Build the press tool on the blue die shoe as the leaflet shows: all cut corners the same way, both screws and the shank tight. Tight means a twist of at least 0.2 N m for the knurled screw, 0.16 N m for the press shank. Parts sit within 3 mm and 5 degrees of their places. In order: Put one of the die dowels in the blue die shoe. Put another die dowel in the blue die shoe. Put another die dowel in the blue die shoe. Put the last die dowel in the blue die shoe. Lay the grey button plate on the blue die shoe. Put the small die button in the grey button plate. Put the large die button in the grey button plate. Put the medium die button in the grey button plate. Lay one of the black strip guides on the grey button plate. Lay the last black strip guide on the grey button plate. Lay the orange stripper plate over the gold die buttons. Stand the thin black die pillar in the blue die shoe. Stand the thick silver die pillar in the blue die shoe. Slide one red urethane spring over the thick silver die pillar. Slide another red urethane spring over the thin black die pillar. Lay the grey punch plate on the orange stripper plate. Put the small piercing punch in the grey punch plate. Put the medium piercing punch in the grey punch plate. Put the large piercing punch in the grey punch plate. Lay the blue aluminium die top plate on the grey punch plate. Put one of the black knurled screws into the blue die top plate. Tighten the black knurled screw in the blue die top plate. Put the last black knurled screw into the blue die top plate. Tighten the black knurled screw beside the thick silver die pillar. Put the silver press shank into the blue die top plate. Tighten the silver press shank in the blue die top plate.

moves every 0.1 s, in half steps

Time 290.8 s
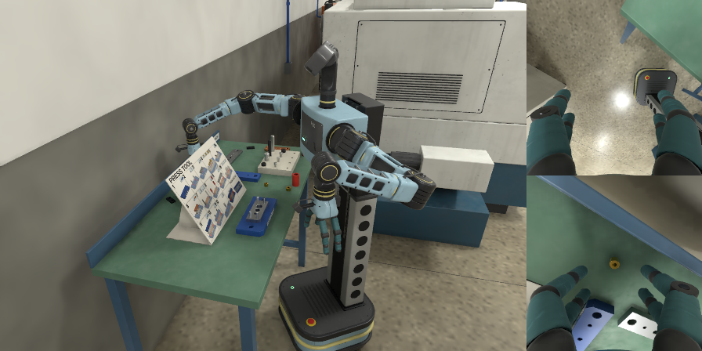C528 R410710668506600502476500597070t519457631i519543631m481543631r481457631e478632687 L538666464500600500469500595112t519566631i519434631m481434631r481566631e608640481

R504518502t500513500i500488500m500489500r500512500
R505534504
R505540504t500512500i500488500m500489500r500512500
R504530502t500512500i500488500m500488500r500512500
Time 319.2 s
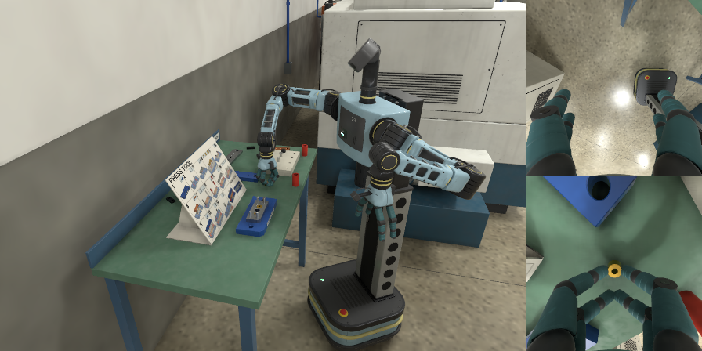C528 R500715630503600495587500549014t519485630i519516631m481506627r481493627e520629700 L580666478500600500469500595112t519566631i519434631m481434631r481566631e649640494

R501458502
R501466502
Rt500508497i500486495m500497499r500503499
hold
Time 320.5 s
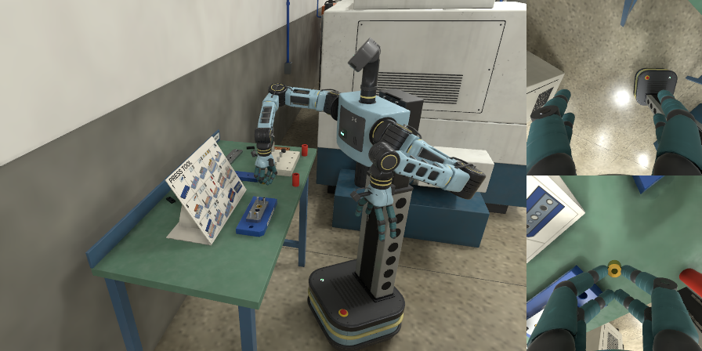C528 R498702611504600497574499567015t519485631i519516631m481507628r481493628e514624687 L580666478500600500469500595112t519566631i519434631m481434631r481566631e649640494

R490452374500454500500t500505498i500492497m500502500r500498500e480486385
R490450374498454501500
R490454374498454501500i500490496m500500501r500500501
R490462374497454500500t500507498i500488496m500497499r500503499
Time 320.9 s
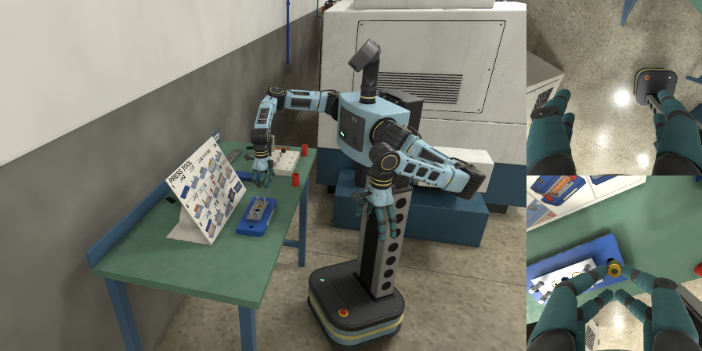C528 R496695593505600498556499583015t519485631i519516631m481509628r481491628e511623666 L580666478500600500469500595112t519566631i519434631m481434631r481566631e649640494

R490482374497454500500t500508497i500486495m500495498r500505498
R489508377497456500500i500487495m500496498
R490534394498462501500i500488496m500498499r500502499
R492554420498470501500t500507498i500489496m500499500r500501500
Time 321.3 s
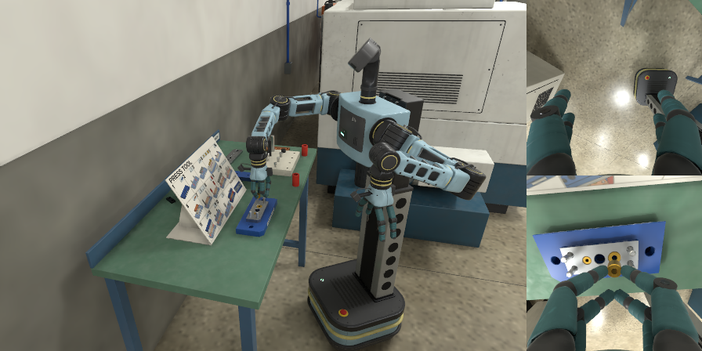C528 R493696570507600500531498595015t519485631i519516631m481507628r481493628e515627644 L581666478500600500469500595112t519566631i519434631m481434631r481566631e649640494

R495552451497480502500
hold
Rt500506498i500490496m500499500r500501500
R500504503i500491497m500501500r500499500
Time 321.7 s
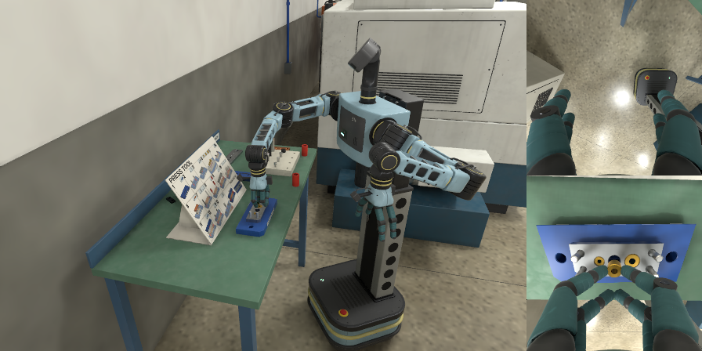C528 R493702565506600499525500597015t519485631i519516631m481507628r481493628e518632636 L580666478500600500469500595112t519566631i519434631m481434631r481566631e649640494

Rt500505498
Ri500492497m500502500r500498500
Rt500505499
R502504503t500506498i500491497m500499500r500501500
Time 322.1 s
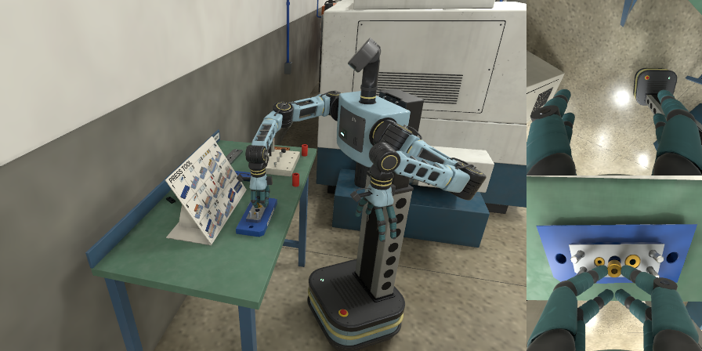C528 R493702565506600499525500597015t519485631i519516631m481509628r481491628e518632636 L581666478500600500469500595112t519566631i519434631m481434631r481566631e649640494

R501510504t500507498i500488496m500497499r500503499
R502514503
R501516502i500489496m500499499
R501514502t500506498i500490497r500499500
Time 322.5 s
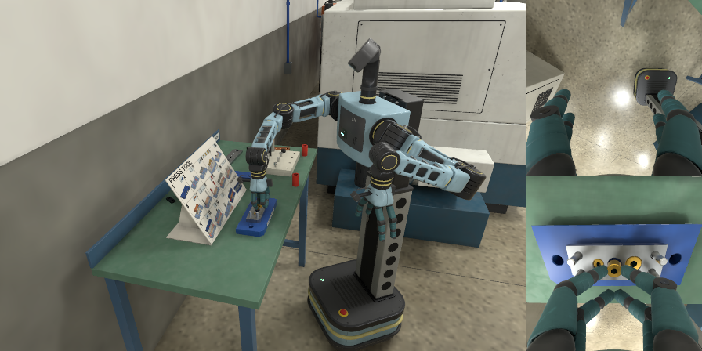C528 R493704565506600499525500597015t519485631i519516631m481507628r481493628e518633636 L581666478500600500469500595112t519566631i519434631m481434631r481566631e649640494

R501514502500504503500i500491497m500501500
R501510502500516503500t500505498i500492497m500501501
R500506500501532502500
R498504497500544500500t500506498i500491496
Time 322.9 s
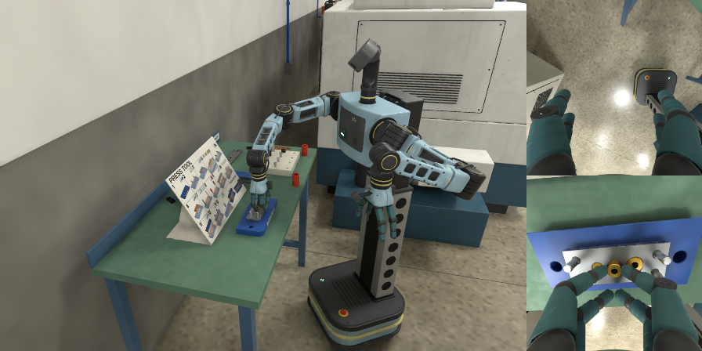C528 R493706565505600498535500594015t519485631i519516631m481508628r481492628e518634635 L581666478500600500469500595112t519566631i519434631m481434631r481566631e649640494

R498504497500544500500i500490496m500499499r500501500
R500504500500518500500i500489496m500498499
R502502503500488500500t500507498r500502499
R504500505500478500500
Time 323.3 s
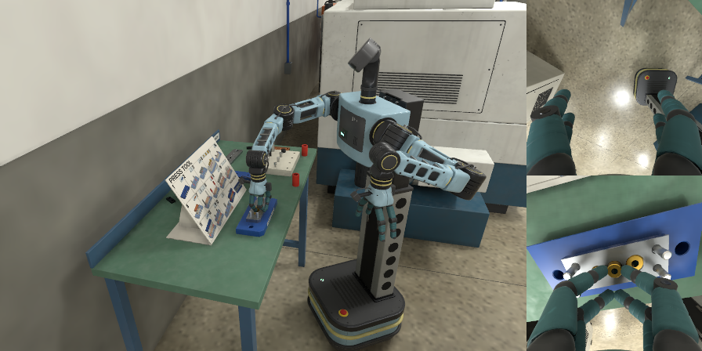C528 R492707564505600498543499590015t519485631i519516631m481507628r481492628e519635634 L581666478500600500469500595112t519566631i519434631m481434631r481566631e649640494

hold
Rt500506498r500501500
hold
Rt500505498i500490496m500500501r500500501
hold
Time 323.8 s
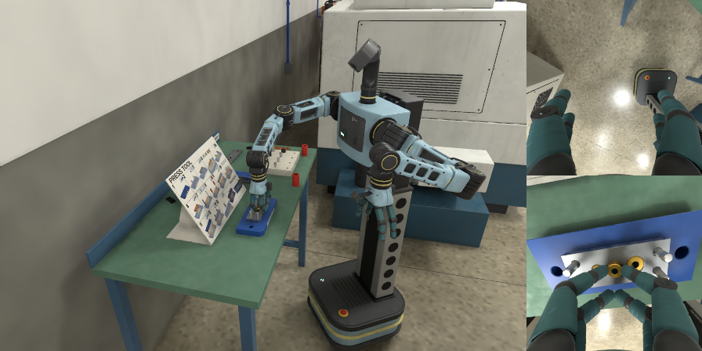C528 R493707564505600498539499592015t519485631i519516631m481508628r481492628e519635634 L581666478500600500469500595112t519566631i519434631m481434631r481566631e649640494

Rt500503499i500495498m500500499
R502498503t500500501i500499500m500500499r500500499
Rt500498500i500502500m500502499r500498499
R501496504t500496500i500504500m500504500r500496500
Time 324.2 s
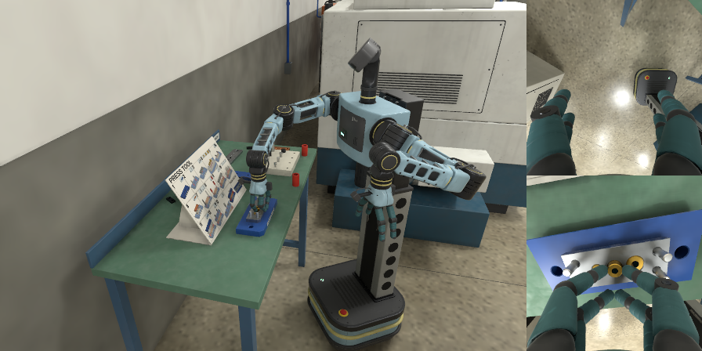C528 R493707564505600498539499592018t519484631i519518631m481508628r481492628e519635635 L581666478500600500469500595112t519566631i519434631m481434631r481566631e649640494

R500482503t500491500i500508500m500511502r500489502
R501456502m500512502r500488502
R502446503t500495500i500503500m500511502r500489502
Rm500507502r500493502
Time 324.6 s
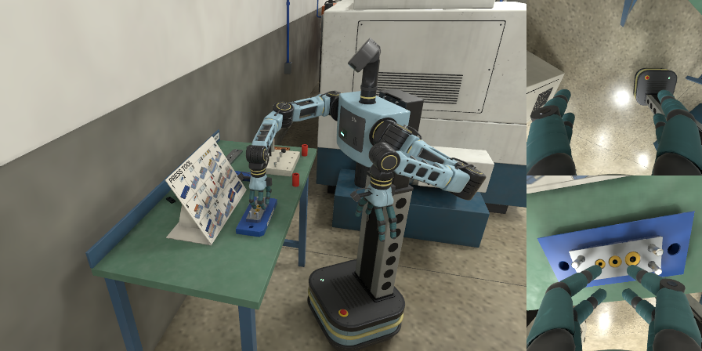C528 R493701564505600498539500592032t519476631i519525631m481520630r481480630e518632635 L581666478500600500469500595112t519566631i519434631m481434631r481566631e649640494

Rm500505501r500495501
Rm500503501
R501498502
hold
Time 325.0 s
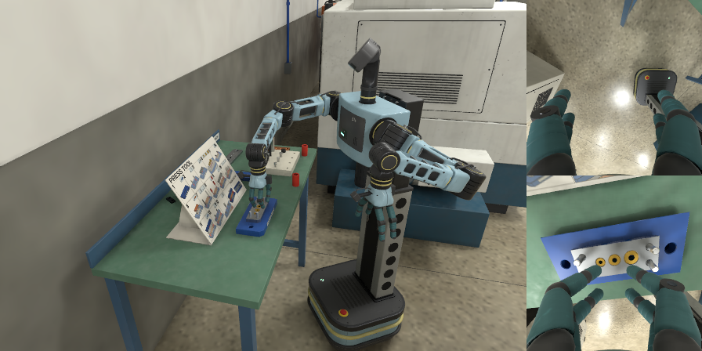C528 R493700564505600498539499592032t519476631i519524631m481524631r481476631e518631636 L580666478500600500469500595112t519566631i519434631m481434631r481566631e649640494

R500494507t500498500i500502500m500503500r500498500
R499478528498498501500
R495464556498496501500m500502500
R492466594498492501500r500499500
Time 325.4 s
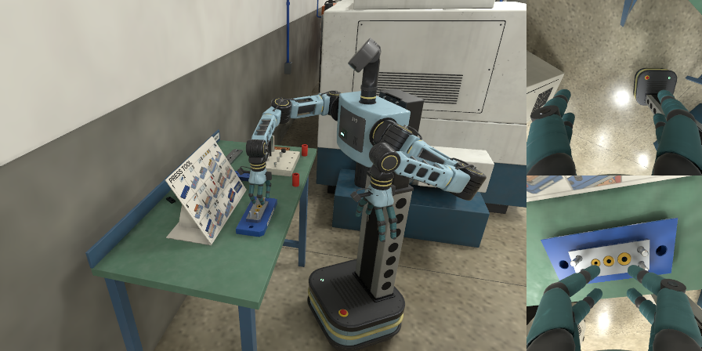C528 R492697568505600498538500592035t519474631i519526631m481526631r481475631e516629640 L581666477500600500469500595112t519566631i519434631m481434631r481566631e649640494

R489478624500490500500
R488492643500488500500
R486500649502488499500e486480634
R487504651502488499500
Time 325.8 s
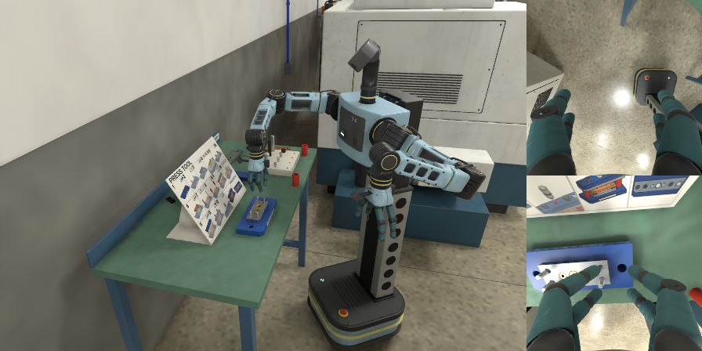C528 R490695592504600498532501595036t519474631i519526631m481526631r481474631e511625662 L580666478500600500469500595112t519566631i519434631m481434631r481566631e649640494

R487506651502488499500
R488508650502488499500
R486508649503488500500
R486508649503490500500
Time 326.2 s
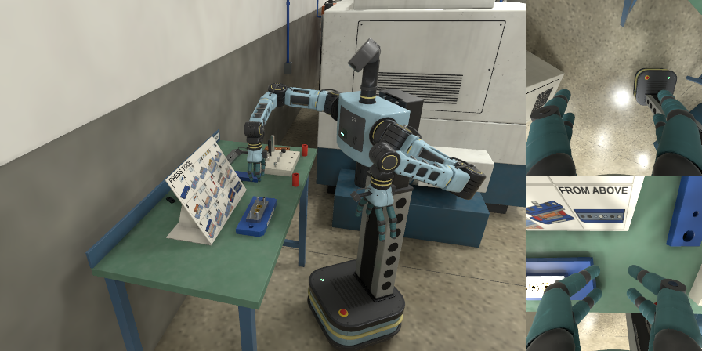C528 R487696616503600498525501597036t519474631i519526631m481526631r481474631e514623684 L581666478500600500469500595112t519566631i519434631m481434631r481566631e650640494

R486510649501490502500
R486508649500488500500
R487510651500488500500
R487508651503488500500e563506593
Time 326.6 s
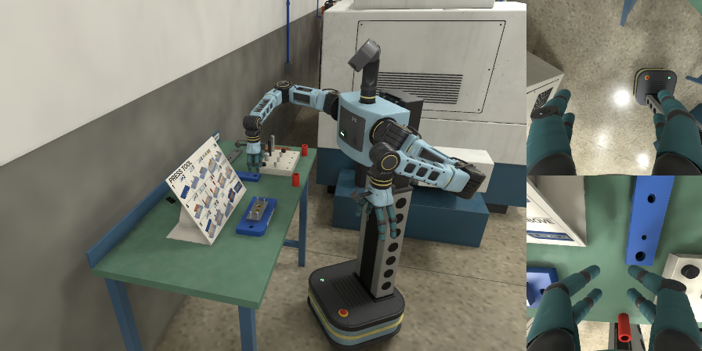C528 R485697641503600498519502598036t519474631i519526631m481526631r481474631e522625703 L581666478500600500469500595112t519566631i519434631m481434631r481566631e650640494

R487510651503488500500
R486508649503488500500
R487508648503488500500
R487508648503488500500
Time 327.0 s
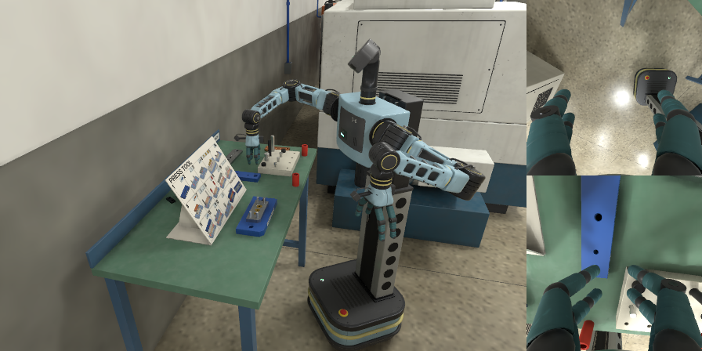C528 R483699665502600498512501599036t519474631i519526631m481526631r481474631e534628717 L580666478500600500469500595112t519566631i519434631m481434631r481566631e649641494

R488510650501490502500
R487510651501490502500
R487510651501490502500
R486508649503488500500
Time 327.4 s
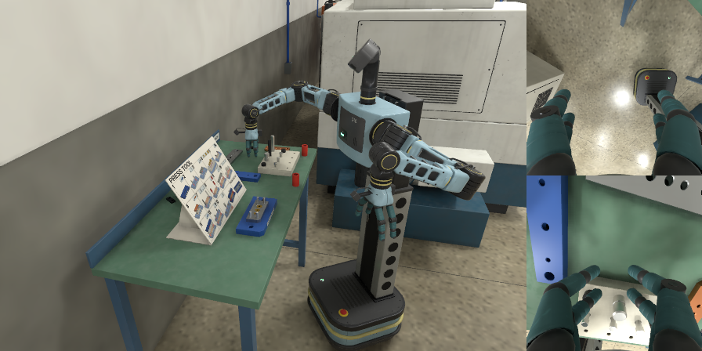C528 R480700690502600498506502600036t519474631i519526631m481526631r481474631e545631725 L580666478500600500469500595112t519566631i519434631m481434631r481566631e649641494

R487508648503488500500
R487508648504488502500
R487508648502488503500
R487508648502488503500
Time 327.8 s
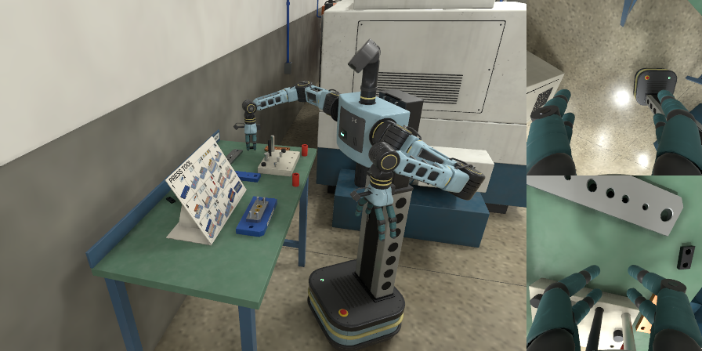C528 R478702714501600499499501600036t519474631i519526631m481526631r481474631e551633728 L580666478500600500469500595112t519566631i519434631m481434631r481566631e649641494

R487508648501488502500
R486510647501488502500e485492494
R485514642504490502500
R489530621504492502500
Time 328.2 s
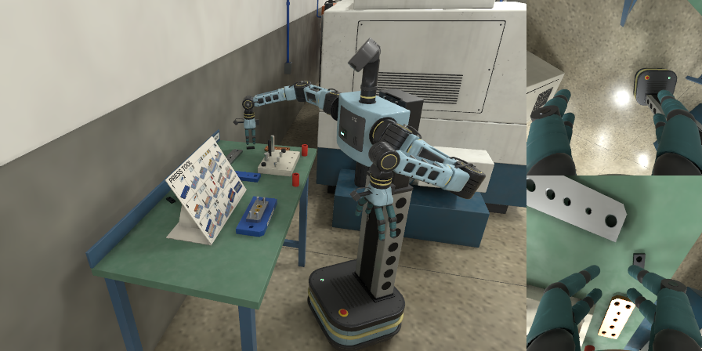C528 R476704738501600498493502600036t519474631i519526631m481526631r481474631e550632728 L580666478500600500469500595112t519566631i519434631m481434631r481566631e649640494

R492542592504492502500
R497536555
hold
R499506508502500503500
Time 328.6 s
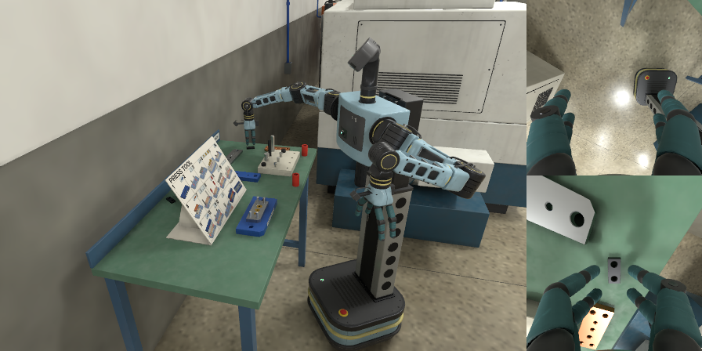C528 R475709748501600499490501599036t519474631i519526631m481526631r481474631e544633725 L580666478500600500469500595112t519566631i519434631m481434631r481566631e649640494

R501500502
hold
hold
R502524499t500502500i500497500m500497500r500503500
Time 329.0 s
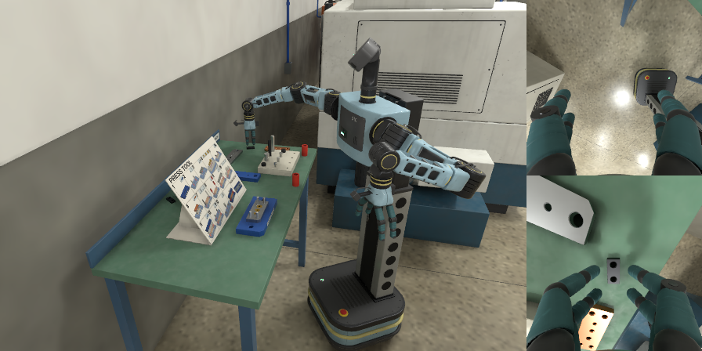C528 R475710748500600500490500600036t519474631i519526631m481526631r481474631e545633725 L580666478500600500469500595112t519566631i519434631m481434631r481566631e649640494

R502544499t500506498i500492498m500492498r500508498
R503552500t500502500i500497500m500498500r500502500
R501540502t500505499i500492498m500493498r500507498
Rt500500501i500499500m500499500r500501500
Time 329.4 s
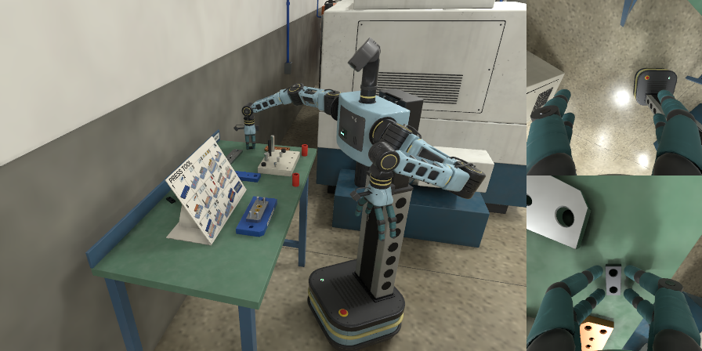C528 R475717748500600500490500600025t519479630i519520630m481520630r481480630e542635723 L580666478500600500469500595112t519566631i519434631m481434631r481566631e649640494

R503508500500502500500t500499501i500502501m500502501r500498501
hold
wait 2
Ri500502500
Rt500505500i500495500m500495500r500505500
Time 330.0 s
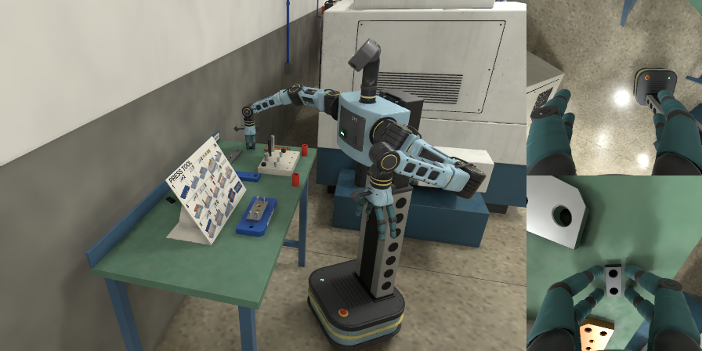C528 R475718748500600500491500600028t519478631i519522631m481523631r481477631e542635723 L580666478500600500469500595112t519566631i519434631m481434631r481566631e649640494

hold
Rt500505500
Rt500501500i500499500m500499500r500501500
Rt500505498i500493498m500493498r500507498
Rt500509497i500486495m500486495r500513495
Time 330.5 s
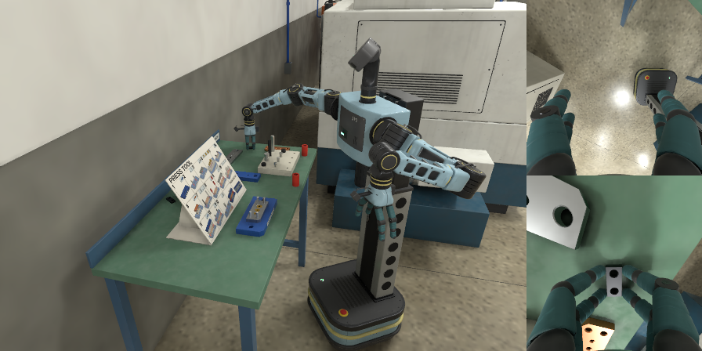C528 R475718748500600500491500600020t519482631i519518631m481518631r481482631e542635723 L580666478500600500469500595112t519566631i519434631m481434631r481566631e649640494

Rt500512496i500482493m500483493r500517493
hold
R502494499
R502484499t500510496
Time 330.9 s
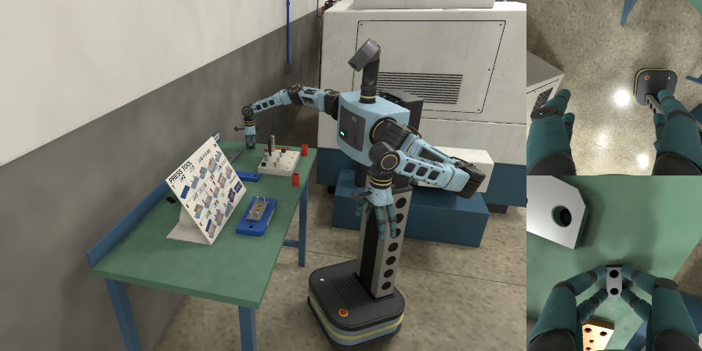C528 R475718748500600500491500600017t519484630i519516630m481517630r481484630e542635723 L580666478500600500469500595112t519566631i519434631m481434631r481566631e649640494

R500472500
R501458502
R503460500
R503472500
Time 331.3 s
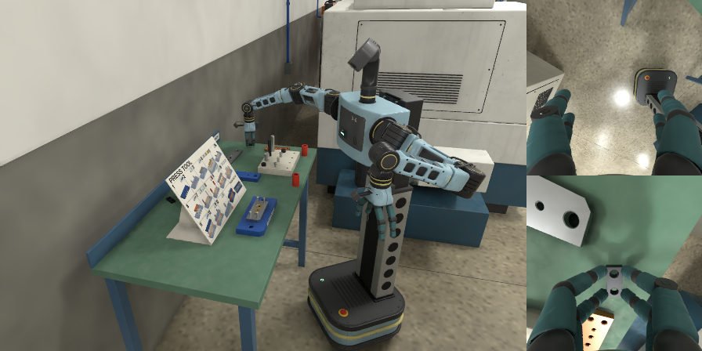C528 R475712748500600500491500600016t519484630i519517630m481517630r481484630e544634724 L580666478500600500469500595112t519566631i519434631m481434631r481566631e649640494

hold
R502494499
hold
hold
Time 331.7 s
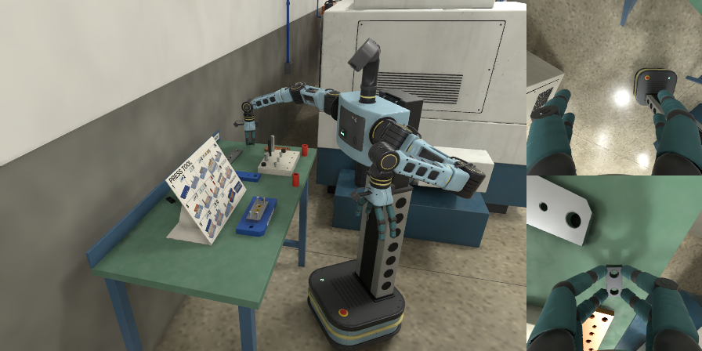C528 R475711748500600500491500600016t519484630i519517630m481517630r481484630e544633725 L580666478500600500469500595112t519566631i519434631m481434631r481566631e649640494

R506492465500502500500
R511488429500504500500
R515482391500506500500
R516478372500508500500
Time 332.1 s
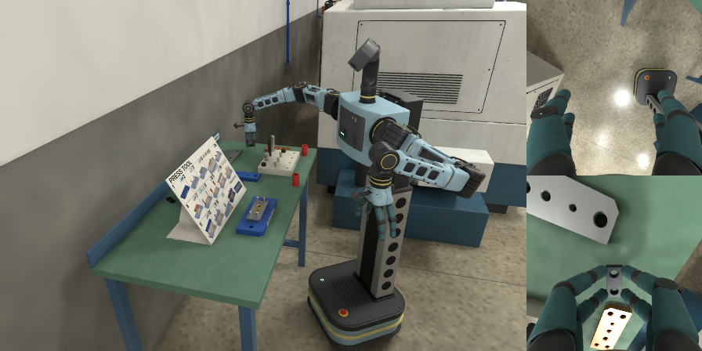C528 R476709736500600500493500600016t519484630i519517630m481517630r481484630e548633727 L580666478500600500469500595112t519566631i519434631m481434631r481566631e649640494

R516476362500508500500
R517476361498508501500
R518476358498508501500
R519478360497508500500
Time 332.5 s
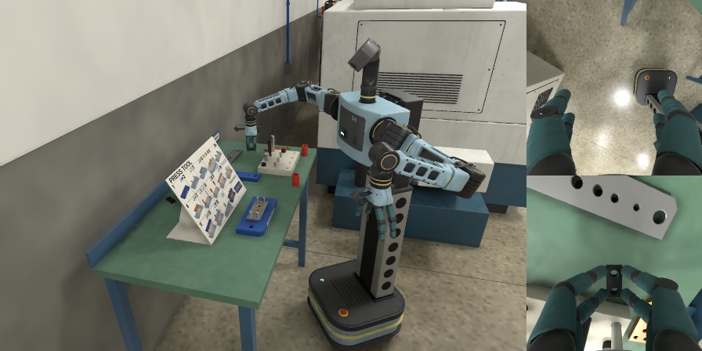C528 R478705713499600501498499600016t519484630i519517630m481517630r481484630e551632729 L580666478500600500469500595112t519566631i519434631m481434631r481566631e649640494

R518478358497508500500
R518478358497508500500
R518478358499508498500
R519478360499508498500e452490474
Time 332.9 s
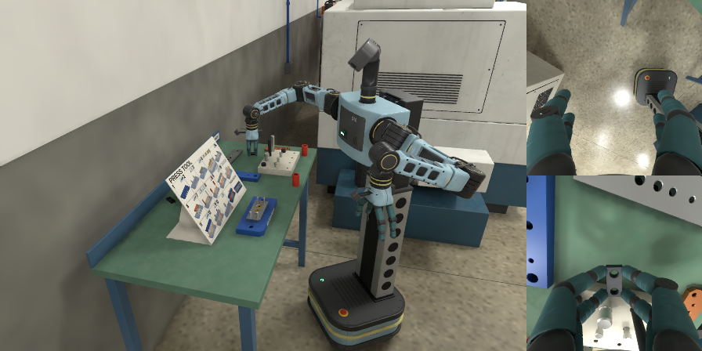C528 R481702689499600500503500600016t519484630i519517631m481517630r481484630e547632727 L580666478500600500469500595112t519566631i519434631m481434631r481566631e649640494

R519480360499508498500e446486466 Le503494500
R519482360497508500500
R519484360497508500500
R517484361498508501500
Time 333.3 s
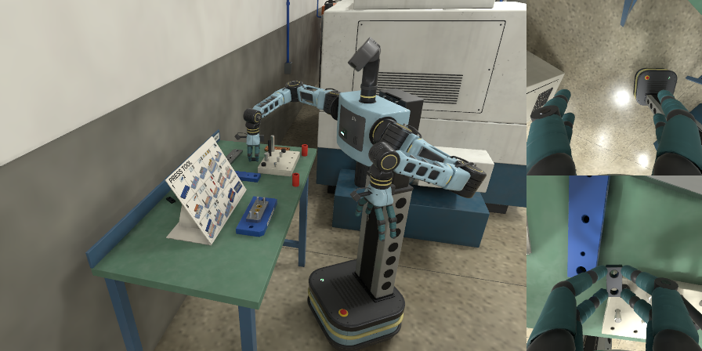C528 R483699666500600500507500600016t519484630i519517631m481517630r481484630e538630720 L580666478500600500469500595112t519566631i519434631m481434631r481566631e650639494

R517486361498508501500
R519486360498510501500e431486427
R518486358497508500500e431482417
R519486360497508500500
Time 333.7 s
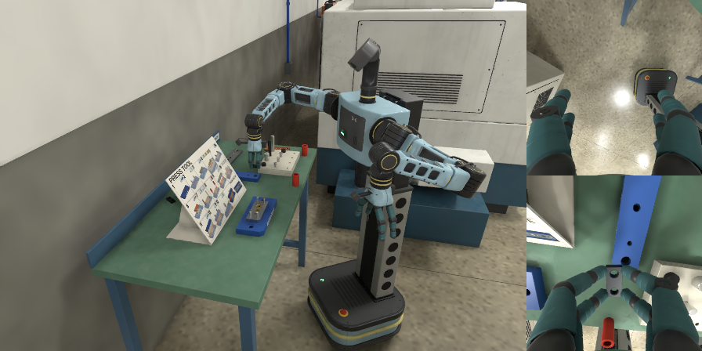C528 R485697642499600500512500599016t519484630i519517631m481517630r481484630e526628709 L580666478500600500469500595112t519566631i519434631m481434631r481566631e650639494

R517486361497508500500
R517488361497508500500
R517488361498508501500
R517486361498508501500
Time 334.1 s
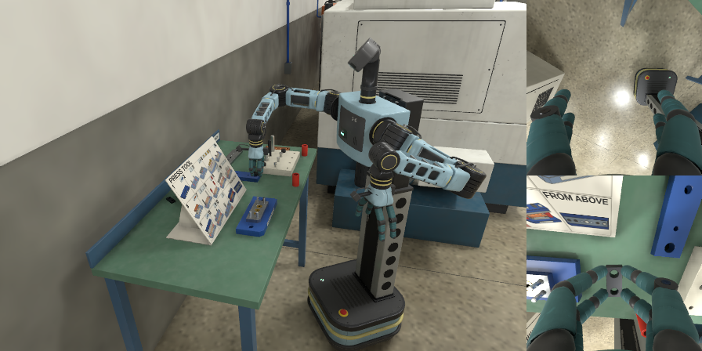C528 R488695618500600500517500599016t519484630i519517631m481517630r481484630e516626691 L580666478500600500469500595112t519566631i519434631m481434631r481566631e650639494

R517486361498508501500
R517486361498510501500
R517490361498508501500
R518496365498508501500
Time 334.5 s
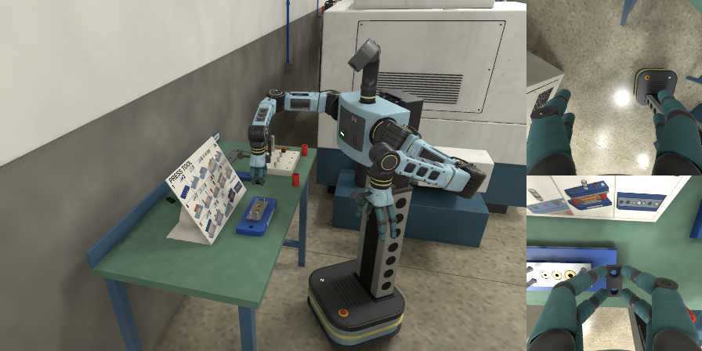C528 R490693598500600501522500598016t519484630i519517631m481517630r481484630e511626670 L580666478500600500469500595112t519566631i519434631m481434631r481566631e650639494

R515514388497506502500
R510532417497506502500
R505532454
hold
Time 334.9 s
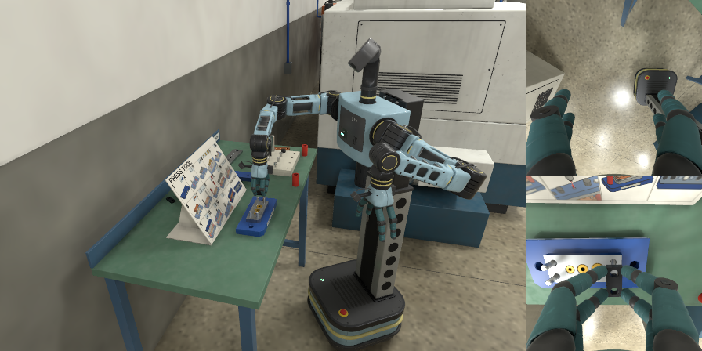C528 R492698581499600500525500597016t519484630i519517631m481517630r481484630e512629655 L581666477500600500469500595112t519566631i519434631m481434631r481566631e650639494

hold
hold
hold
hold
R501504502499498498500
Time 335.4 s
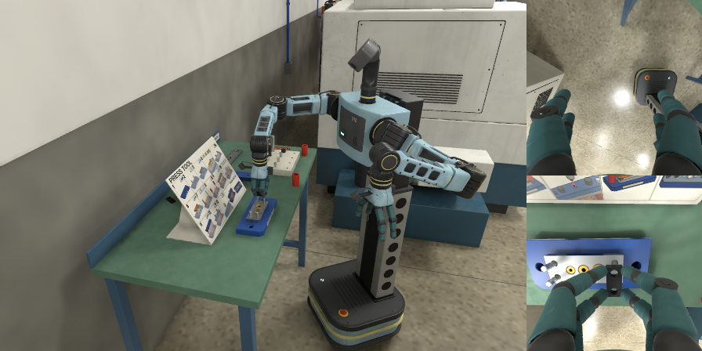C528 R492698581499600500525501597016t519484630i519517631m481517630r481484630e512630654 L581666478500600500469500595112t519566631i519434631m481434631r481566631e650639494

R502510503
R502514503
R501516504
R500516503
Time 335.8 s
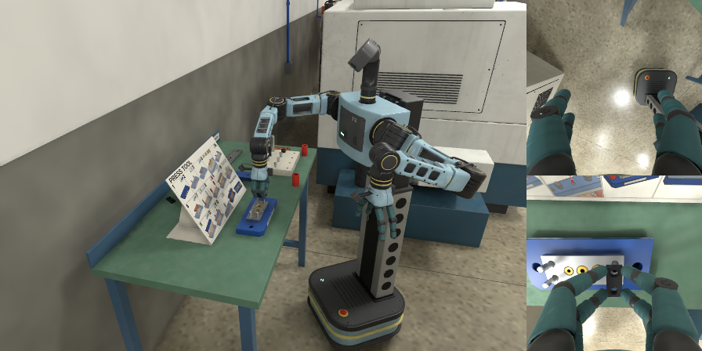C528 R492700581500600499524501597016t519484630i519517631m481517630r481484630e512631654 L581666478500600500469500595112t519566631i519434631m481434631r481566631e650639494

R501514502
R502510503
Rt500509497i500482493
hold
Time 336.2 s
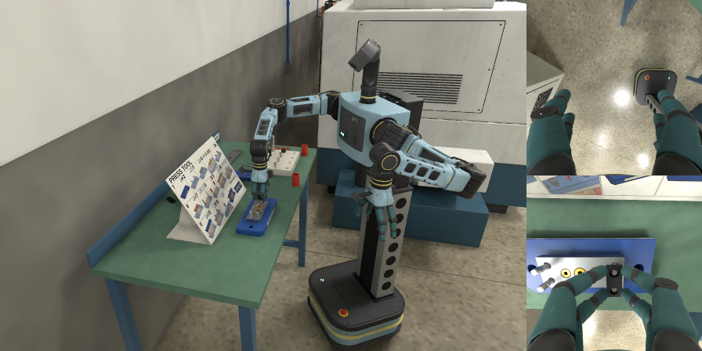C528 R492702581500600499524501597016t519484630i519517631m481517630r481484630e512632654 L581666478500600500469500595112t519566631i519434631m481434631r481566631e650639494

hold
hold
R501516502
R501532502e502510493
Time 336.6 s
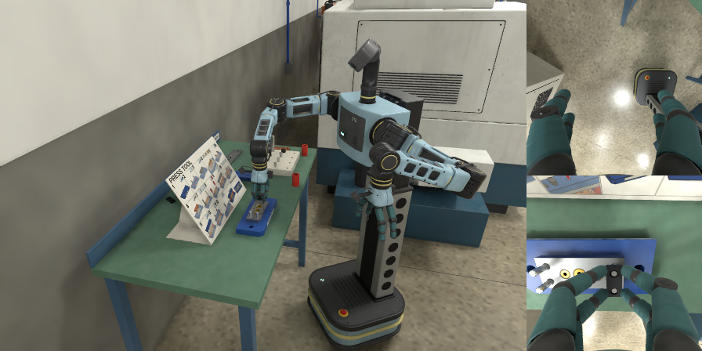C528 R492704581500600499524501597016t519484630i519516631m481517630r481484630e512632654 L581666478500600500469500595112t519566631i519434631m481434631r481566631e650639494

R501532502
R501518502
hold
hold
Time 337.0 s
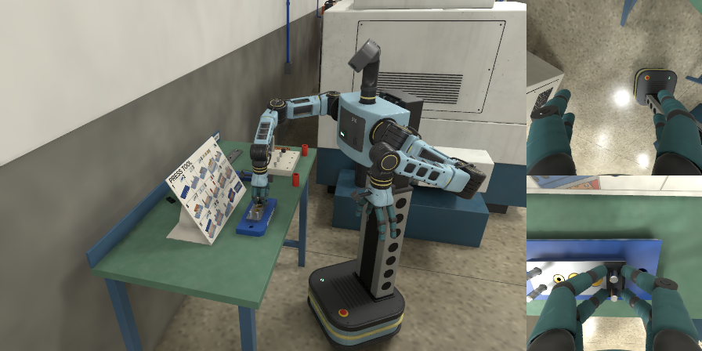C528 R492707581500600499525501597016t519484630i519516631m481517630r481484630e512634653 L581666478500600500469500595112t519566631i519434631m481434631r481566631e650640494

hold
Rt500505499i500491497m500492498r500507498
R501498502t500501500i500499500m500499500r500499500
R500496503t500498500i500502500m500502500r500498500
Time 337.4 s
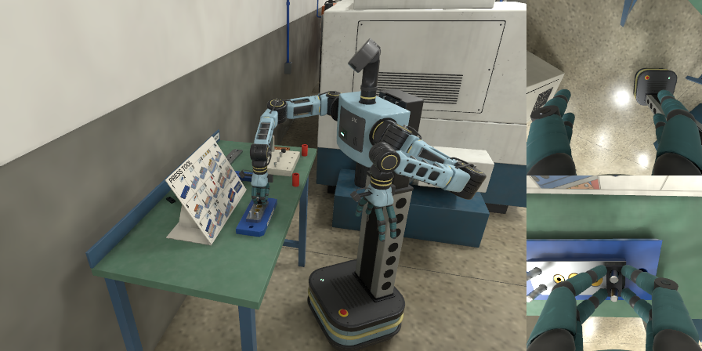C528 R492707581500600499525501597019t519483631i519518631m481518631r481482630e512634653 L581666478500600500469500595112t519566631i519434631m481434631r481566631e650640494

R500490503t500496500i500504500m500504500r500496500
R500462503t500491500i500508500m500508500r500492500
R502430503i500508500m500508500
R502398503
